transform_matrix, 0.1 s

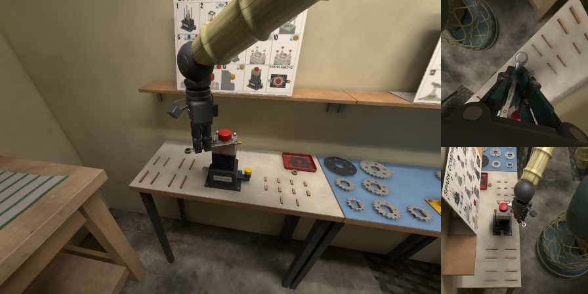R 565 67 219, -2 0 -100, 94 35 -2, 12. Camera 137 0 509, 82 2 -57, 2 -100 0
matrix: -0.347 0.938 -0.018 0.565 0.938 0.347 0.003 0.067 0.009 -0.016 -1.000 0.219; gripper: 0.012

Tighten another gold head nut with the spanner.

matrix: -0.294 0.956 0.000 0.576 0.956 0.294 0.013 0.072 0.013 0.004 -1.000 0.218; gripper: 0.000
